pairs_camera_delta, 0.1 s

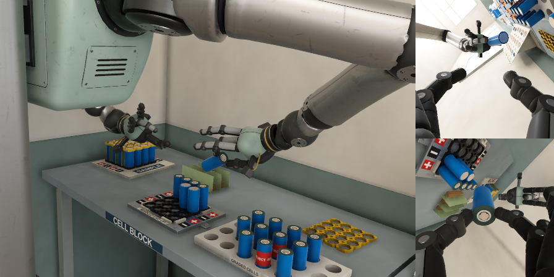R 41 46 1056, -64 29 71, -70 -59 -40, 25, tips 0 -23 144, 23 78 145, 0 19 146, -23 77 145. L -134 -6 1204, 68 21 -70, 48 60 64, 47, tips 0 33 145, 23 -101 131, 0 -31 147, -23 -102 129. Base. Camera 511, 5 -97 -25

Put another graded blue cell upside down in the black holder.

R: position x=-26 y=-8 z=+17 rotation rx=+7.1 ry=-1.3 rz=+6.4 grip=-15 thumb thumb_x=+0 thumb_y=+24 thumb_z=-10 index index_x=+0 index_y=+1 index_z=+0 middle middle_x=+0 middle_y=-37 middle_z=-20 ring ring_x=+0 ring_y=+0 ring_z=+0 | L: position x=+6 y=+2 z=-7 rotation rx=-0.7 ry=+0.2 rz=-0.4 grip=+1 thumb thumb_x=+0 thumb_y=+0 thumb_z=+0 index index_x=+0 index_y=-2 index_z=-2 middle middle_x=+0 middle_y=+1 middle_z=+0 ring ring_x=+0 ring_y=+0 ring_z=+0 | base forward=+0 left=+0 turn_left=+0.0
